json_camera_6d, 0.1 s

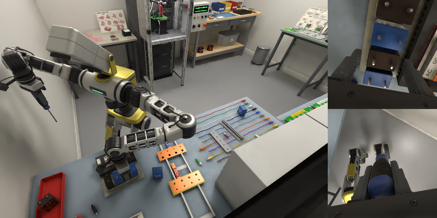R -598 -39 774, 0 72 69, -90 -30 31, 29. L -188 294 749, 0 72 69, -48 -61 63, 72. Base. Camera 807, 0 -72 -69
{"right": {"position": [-0.598, -0.039, 0.774], "rotation": [-0.428, 0.623, -0.654, -0.904, -0.299, 0.307], "gripper": 0.029}, "left": {"position": [-0.188, 0.294, 0.749], "rotation": [-0.877, 0.332, -0.346, -0.480, -0.606, 0.635], "gripper": 0.072}, "base": [0.000, 0.000, 0.000]}

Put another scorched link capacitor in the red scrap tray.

{"right": {"position": [-0.598, -0.039, 0.774], "rotation": [-0.429, 0.623, -0.654, -0.904, -0.299, 0.307], "gripper": 0.000}, "left": {"position": [-0.188, 0.306, 0.761], "rotation": [-0.878, 0.331, -0.347, -0.479, -0.605, 0.636], "gripper": 0.072}, "base": [0.000, 0.000, 0.000]}
